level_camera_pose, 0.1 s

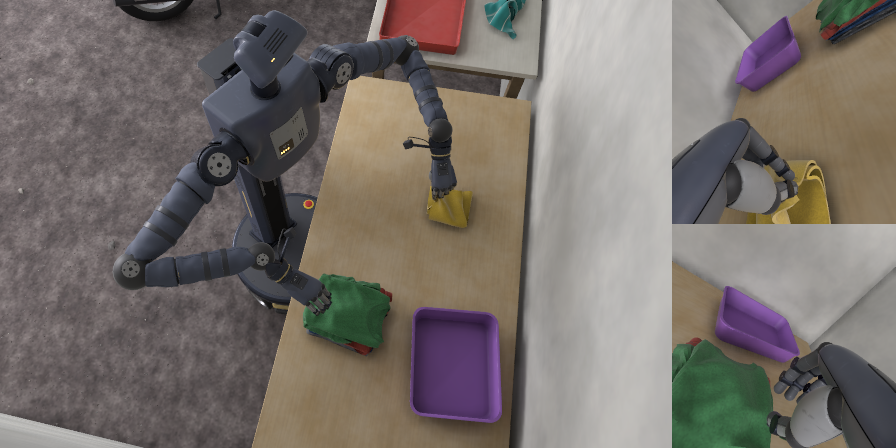R -78 1410 478, 27 95 -15, 83 -31 -46, 20, tips 15 29 124, 21 65 126, 4 65 125, -13 64 121, -27 66 109. L 287 1515 865, 1 99 -10, -11 10 99, 0, tips 14 -38 125, 16 -52 126, 6 -45 63, -10 -43 56, -22 -42 51. Base. Camera 2382, -2 89 45, 100 2 0
R481852369527595485583469454020t500500500i500500500m500500500r500500500l500500500 L572879466501599490489510599000t500500500i500500500m500500500r500500500l500500500 B500500500

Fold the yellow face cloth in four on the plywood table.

Rt500499500 L571880468500599489495511599000t506464481i508536479l501501500
